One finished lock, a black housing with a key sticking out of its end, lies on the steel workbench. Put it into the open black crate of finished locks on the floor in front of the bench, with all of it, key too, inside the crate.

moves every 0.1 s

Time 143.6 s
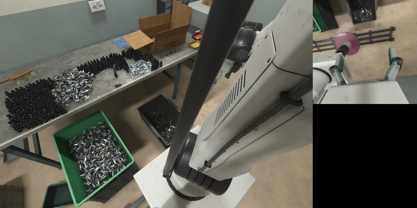C553 R578614369500600500580500560126e533485275

R500500500500500500460
R494501504500499500460
R485503509500496500460
R472505517500493500460
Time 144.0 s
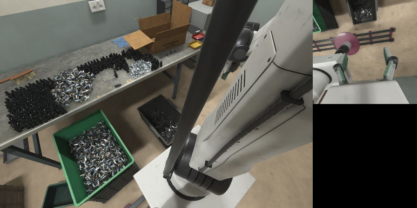C553 R576615370500600500579500561100e534485276

R462507523500491501460
R454509529500489501467
R448510533500487501500
R444511535500486501500
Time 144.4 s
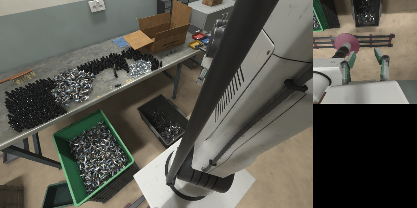C553 R563617378500600500572500570060e535485281

R442511536500486501500
R441511537500486501500
R441511537500486501500
R441511537500485502500
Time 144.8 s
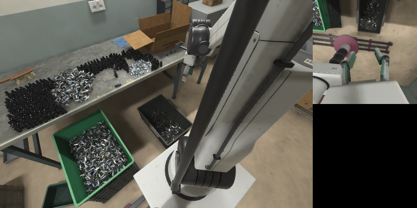C553 R541621392500600499558501581060e534487292

R441511537500485502500
R441511537500486502500
R441511537500486501500
R442511536500486501500
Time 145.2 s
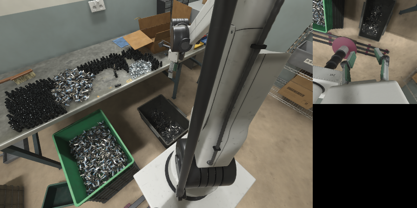C553 R522625404499600498544502590060e530490305

R442511536500486501500
R442511536500486501500
R442511537500486501500
R442511537500485502500
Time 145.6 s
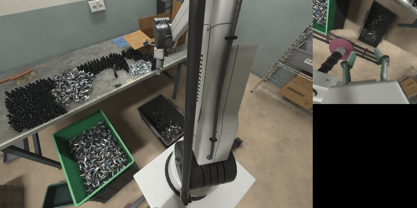C553 R505628415499600498530502595060e524495318

R442511536500486502500
R441511536500486501500
R441511536500486501500
R441511536500485501500
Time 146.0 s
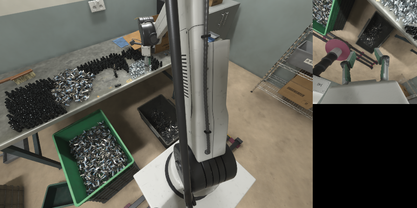C553 R483632428499600497512503599060e515502330

R442511536500486501500
R442511536500486501500
R441511536500486501500
R442511536500486502500
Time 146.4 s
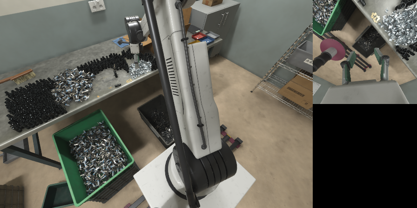C553 R464636440499600496496504600060e506512340

R442511536500486502500
R442511536500486501500
R442512537500486501500
R441512537501487501500
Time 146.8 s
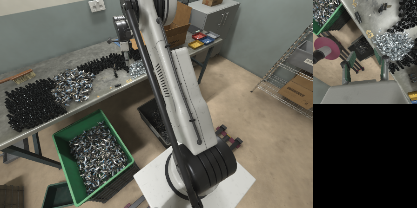C553 R444640452498600495480505598060e496525350

R442512537501490501500
R445511534501493501500
R450509531
R459508525
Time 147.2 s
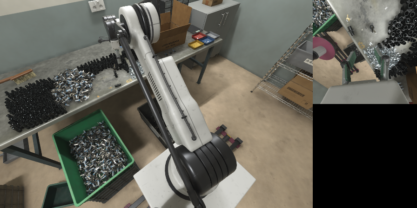C553 R426643463498600495472505596060e486543359

R468506520
R480504513
R489502507
hold
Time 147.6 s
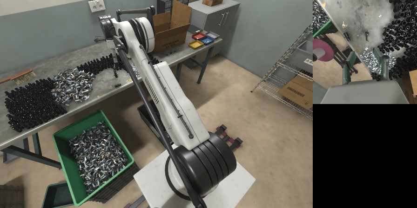C553 R420644468498600495472504596060e482554362

R499500501
hold
hold
R496506501499504500485
R490514503499508501500
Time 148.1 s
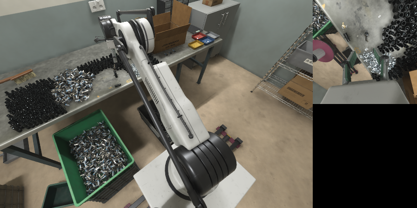C553 R419645468498600495473504596056e481554363

R485524504498513501500
R483530504498516502500
R486531502498513501500
R490527501499508501500
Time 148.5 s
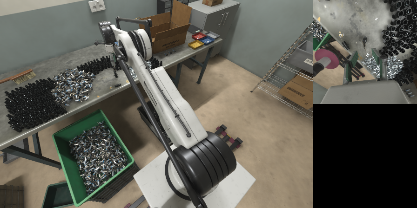C553 R414655469495600493489506599045e479564365

R495521500
R498515500
R500509500500501500500
hold
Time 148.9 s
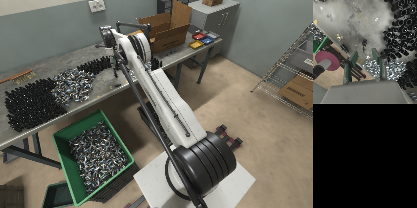C553 R413659469495600493491506599045e478568366

R500501500
hold
hold
R500500500500500500460
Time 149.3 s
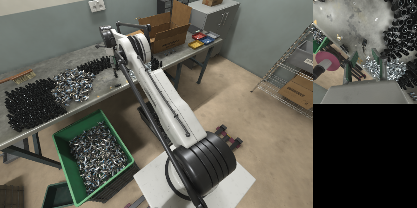C553 R413659469495600493491506599045e478568366

R500500500500500500460
R500500500500500500460
R500500500500500500462
hold
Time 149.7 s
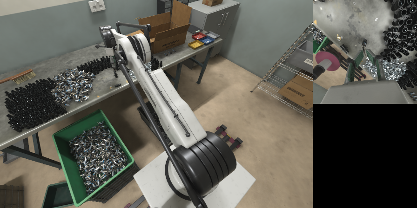C553 R413659469495600493491506599004e478568366

hold
hold
hold
R500497500
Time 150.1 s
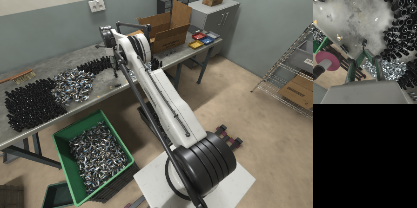C553 R413660469495600493491506599002e478568366

R500493500
R501483498
R503472495
R505467492
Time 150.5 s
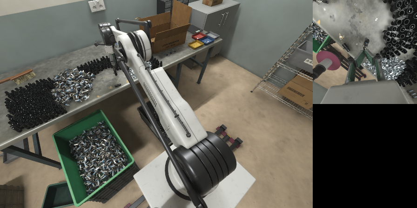C553 R413654468495600493491506599002e479565365

R506470491
R505480492
hold
hold
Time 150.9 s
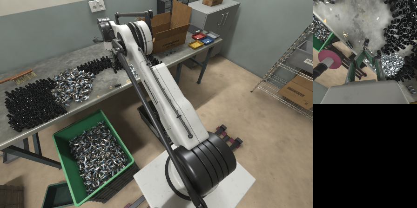C553 R415647466495600493491506599002e480556363

hold
hold
R512499497
R524498494
R539496490
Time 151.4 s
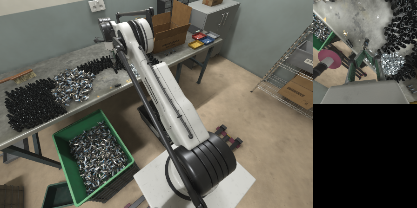C553 R418647465495600493491506599002e482553362

R549495487
R557495484
R564495482500500499500
R567495481
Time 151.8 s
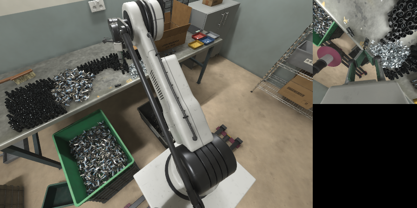C553 R433646461495600494491506599002e490538358

R569496481
R569498481501500499500
R569500481
R569503481501500498500
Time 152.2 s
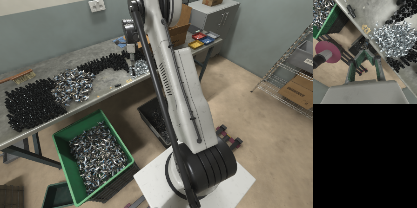C553 R455645455495600495491505600002e501526353

R569506482
R568510482
R567514482500500499500
R566518482
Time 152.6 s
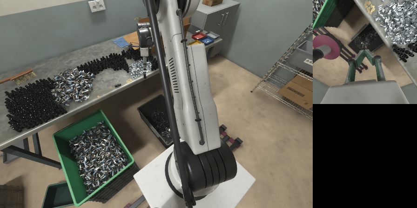C553 R481648448496600496491504600002e511519350

R565522482501500499500
R563527483
R561532483
R558537484500500498500
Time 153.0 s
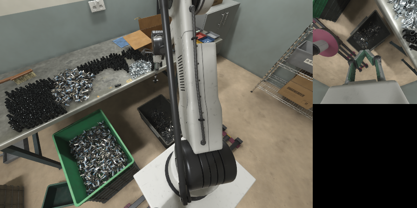C553 R502656442497600497491503600002e519518351

R556541485
R551546487501500498500
R547551488
R540556490
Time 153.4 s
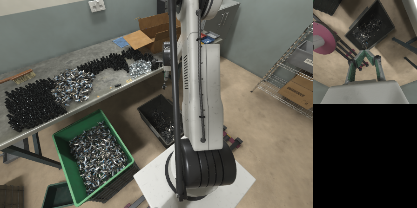C553 R520671438498600498491502600002e526523356

R534560492
R527564494501500499500
R520567496
R513569498
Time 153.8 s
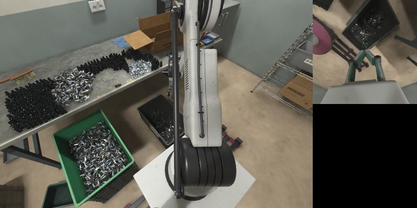C553 R530692435499600499491501600002e531536367

R509570499500500499500
R506571499
R505571498501500499500
R504571498
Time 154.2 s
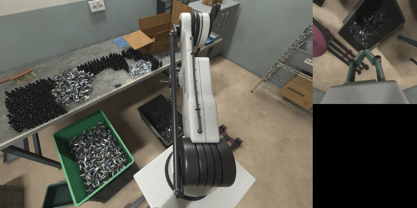C553 R532712435499600499491501600002e532556376

R503569498
R502564498
R501556498
R501546497
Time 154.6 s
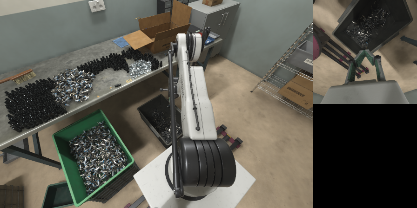C553 R533737434500600500491500600002e533575382

R501535498
R500522499
hold
hold
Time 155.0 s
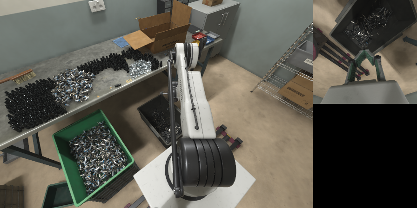C553 R533747434500600500491500600002e533584383

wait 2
R500500500
R500503500e500503500
R500507500e500507500
R500512500e500512500
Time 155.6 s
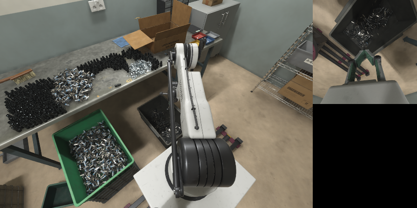C553 R533747434500600500491500600002e533584384

R500516500e500516500
R500521500e500521500
R500525500e500525500
R500530500e500530500
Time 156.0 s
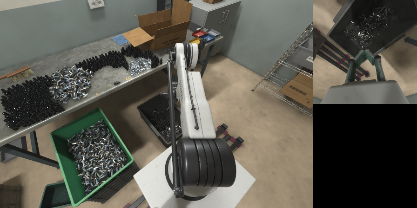C553 R533747434500600500491500600002e533585384

R500533500e500533500
R500534500e500534500
R500533500e500532500
R500528500e500528500
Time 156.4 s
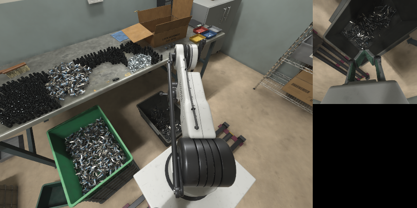C553 R533749434500600500491500600002e533585384

R500523500e500523500
R500520500e500520500
R500519500e500519500
R500519500e500519500
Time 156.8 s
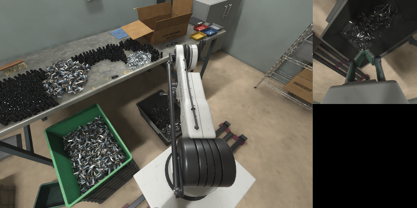C553 R533749434500600500491500600002e533586384

R500519500e500519500
R500519500e500519500
R500519500e500519500
R500519500e500520500
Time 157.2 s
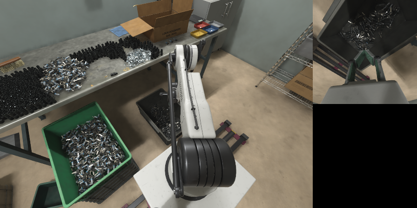C553 R533749434500600500491500600002e533586384

R500523500e500523500
R500525500e500525500
R500526500e500526500
R500526500e500526500
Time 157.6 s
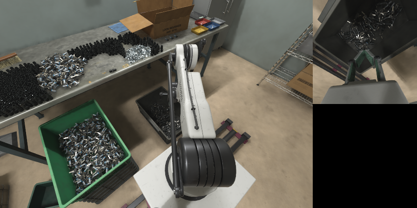C553 R533748434500600500491500600002e533586384

R500527500e500527500
R500527500e500527500
R500526500e500526500
R500525500e500526500
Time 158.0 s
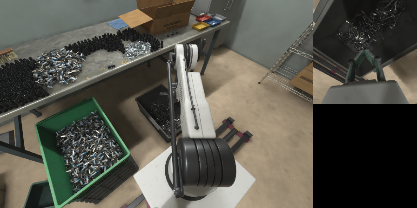C553 R533748434500600500491500600002e533586384

R500527500e500527500
R500528500e500528500
R500529500e500529500
R500530500e500530500
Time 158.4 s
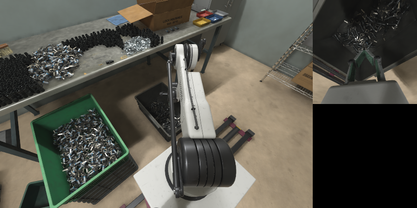C553 R533748434500600500491500600002e533585384

R500529500e500529500
R500528500e500528500
R500527499e500527500
R500527499e500527500
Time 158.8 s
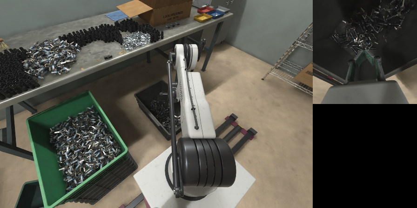C553 R533748434500600500491500600002e533586384

R500529500e500529500
R500530500e500530500
R500530500e500531500
R500528500e500529500
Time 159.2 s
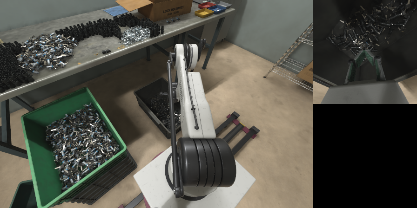C553 R533748434500600500491500600002e533585384

R500525500e500525500
R500521500e500522499
R500516500e500516500
R500512500e500512500
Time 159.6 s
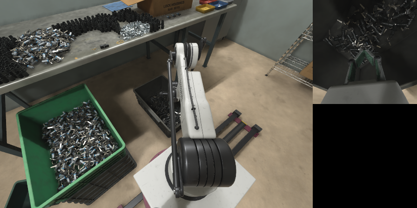C553 R533747434500600500491500600002e533584383

hold
hold
hold
hold
R500500500500500500540
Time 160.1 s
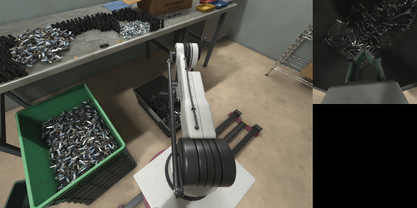C553 R533747434500600500491500600002e533585384

R500500500500500500540
R500499500500500500540
R500496500500500500540
R500488500500500500540
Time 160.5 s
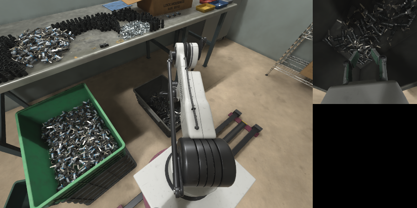C553 R533746434500600500491500600041e533584383

R500476500500500500540
R500460500500500500540
R500446500500500500540
R500437500500500500540
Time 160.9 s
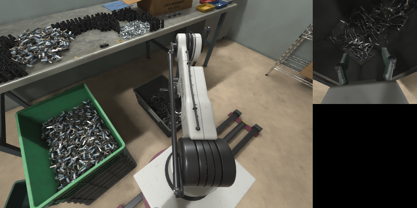C553 R533733434500600500491500600105e533573382

R500434500500500500528
R500438500
R500445500
R500463500
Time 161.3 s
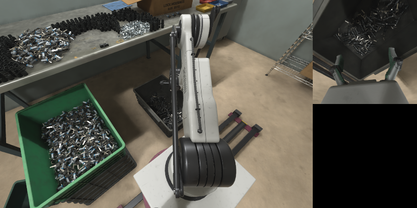C553 R533712434500600500491500600126e533554376

hold
R500494500
hold
hold
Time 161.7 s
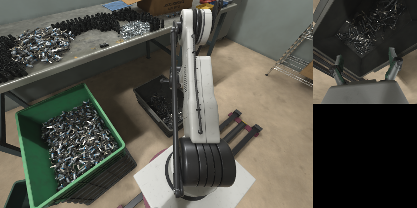C553 R533709434500600500491500600126e533550374

hold
hold
hold
hold
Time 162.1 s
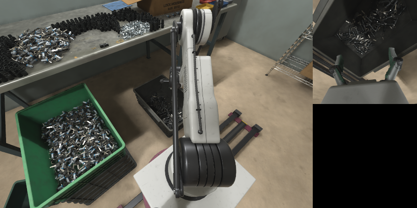C553 R533709434500600500491500600126e533550374

hold
hold
hold
hold
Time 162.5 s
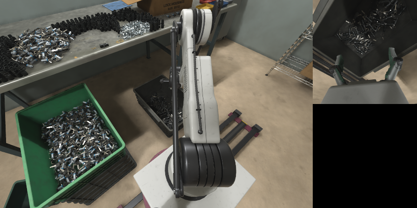C553 R533709434500600500491500600126e533550374

done
